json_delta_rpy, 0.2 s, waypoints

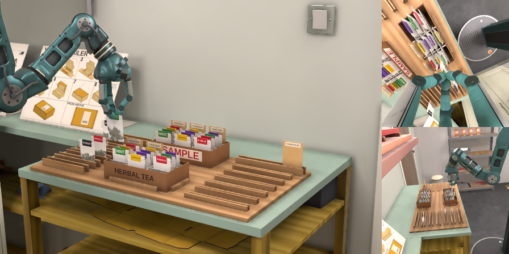R 383 -143 195, 1 -2 -100, -53 85 -2, 0, tips 0 -7 152, 9 5 153, -6 4 152. Base. Camera -853 -1279 614, 78 56 -27, 58 -82 -1

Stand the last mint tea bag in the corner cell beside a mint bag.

{"arm": {"position": {"x": -18.6, "y": -15.0, "z": -37.9}, "rotation": {"roll": -0.3, "pitch": 0.3, "yaw": 0.0}, "thumb": {"thumb_x": 0.0, "thumb_y": 7.9, "thumb_z": -4.3}, "index": {"index_x": -13.1, "index_y": -7.9, "index_z": -7.5}, "middle": {"middle_x": 10.4, "middle_y": -5.6, "middle_z": -6.6}}}
